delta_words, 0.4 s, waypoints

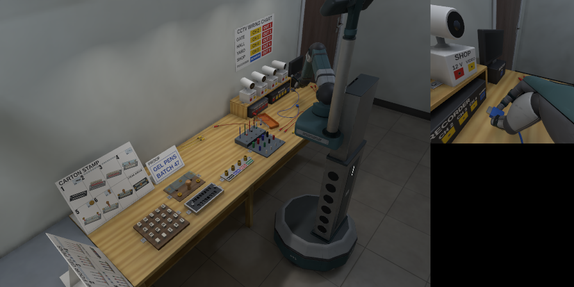R 537 1148 2215, -45 81 38, 65 0 76, 5, tips 15 33 124, 16 62 126, 7 45 63. Base. Camera 1243, -4 59 81, 100 6 0

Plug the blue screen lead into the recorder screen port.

R right 47 down 45 away 51 tipaway 2 cw 5 tipleft 3 close 5t506533485i506468484m500500500
